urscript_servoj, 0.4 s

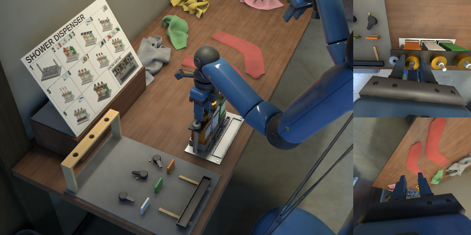R joints 39 -5 142 0 -112 0, 347 -436 1121, 33 -27 -90, 64 77 0, 32. L joints -26 16 88 0 -104 -163, 488 16 959, 0 0 -100, -17 -99 0, 37. Torso joints 815. Base. Camera 137 928 1910, 31 -63 -71, -89 -45 1
servoj([0.6880, -0.0812, 2.4762, -0.0032, -1.9518, -0.0003]) # right
rq_move(169) # right
servoj([-0.4546, 0.2837, 1.5311, 0.0003, -1.8141, -2.8535]) # left
rq_move(155) # left
set_torso([0.815])
set_base([0.000, 0.000, 0.0000])

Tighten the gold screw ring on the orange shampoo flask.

servoj([0.6865, -0.0812, 2.4768, -0.0042, -1.9523, 0.0005]) # right
servoj([-0.4550, 0.2816, 1.5301, 0.0009, -1.8109, -2.8999]) # left
rq_move(114) # left
set_base([0.000, 0.000, -0.0001])
